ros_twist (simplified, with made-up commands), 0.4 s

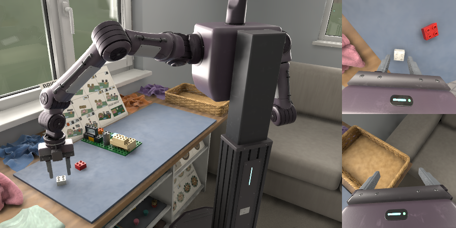R 450 -314 157, 65 -18 -74, -26 -96 1, 110. L 39 681 56, 0 1 -100, 1 -100 -1, 48. Base. Camera -902 640 683, 85 -35 -41, -37 -93 3

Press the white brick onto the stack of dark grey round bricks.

right_twist: {linear: {x: 0.000, y: 0.000, z: 0.000}, angular: {x: 0.00, y: 0.00, z: 0.00}}
right_gripper: {position: 0.110}
left_twist: {linear: {x: -0.002, y: 0.008, z: -0.044}, angular: {x: -0.02, y: 0.03, z: 0.00}}
left_gripper: {position: 0.048}
cmd_vel: {linear: {x: 0.000, y: 0.000}, angular: {z: 0.000}}
